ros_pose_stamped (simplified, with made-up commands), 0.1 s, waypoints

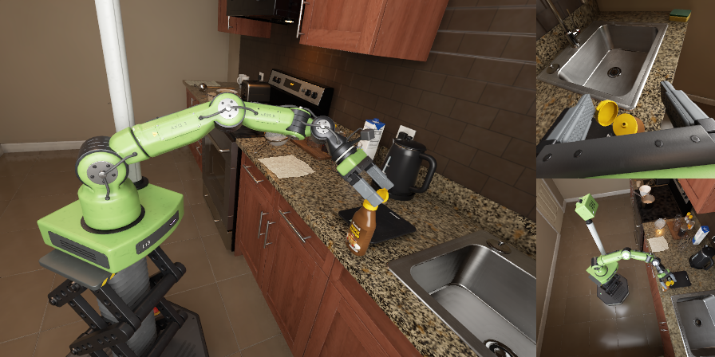R 672 236 1121, 84 -24 -49, -28 -96 -1, 94. Camera 556 -413 1437, -25 84 -48, 93 34 12
pose: {position: {x: 0.6723, y: 0.2360, z: 1.1212}, orientation: {x: 0.853, y: -0.124, z: 0.502, w: 0.068}}
gripper: {position: 0.0940}

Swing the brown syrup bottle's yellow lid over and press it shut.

pose: {position: {x: 0.6662, y: 0.2315, z: 1.1270}, orientation: {x: 0.853, y: -0.124, z: 0.501, w: 0.069}}
